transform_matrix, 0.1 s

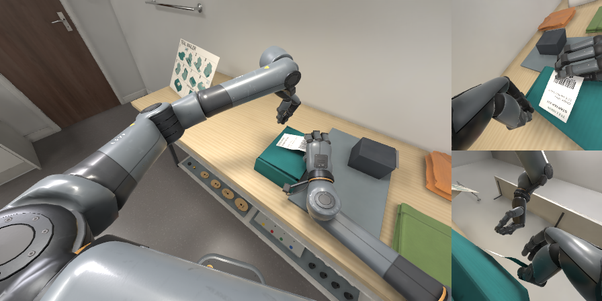R 556 -180 925, 89 -9 -45, 46 13 88, 24, tips 17 27 123, 25 67 125, 6 67 125, -14 67 121. L 635 -82 951, -12 8 -99, -60 79 14, 0, tips 13 -40 123, 24 -48 124, 6 -52 125, -13 -52 121. Base. Camera 126 19 1317, 63 16 -76, 24 -97 0
right matrix: 0.017 0.462 0.887 0.556 0.987 0.134 -0.089 -0.180 -0.160 0.877 -0.453 0.925; gripper: 0.024; thumb: 0.017 0.027 0.123; index: 0.025 0.067 0.125; middle: 0.006 0.067 0.125; ring: -0.014 0.067 0.121
left matrix: -0.790 -0.601 -0.120 0.635 -0.612 0.787 0.082 -0.082 0.045 0.138 -0.989 0.951; gripper: 0.000; thumb: 0.013 -0.040 0.123; index: 0.024 -0.048 0.124; middle: 0.006 -0.052 0.125; ring: -0.013 -0.052 0.121
base: 0.000 0.000 0.000

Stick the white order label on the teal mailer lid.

right matrix: 0.004 0.507 0.862 0.556 0.953 0.260 -0.158 -0.180 -0.304 0.822 -0.482 0.916; thumb: 0.017 0.027 0.124
left matrix: -0.790 -0.602 -0.119 0.613 -0.612 0.787 0.083 -0.118 0.044 0.139 -0.989 0.929; thumb: 0.014 -0.042 0.121; index: 0.024 -0.049 0.124; middle: 0.006 -0.050 0.124
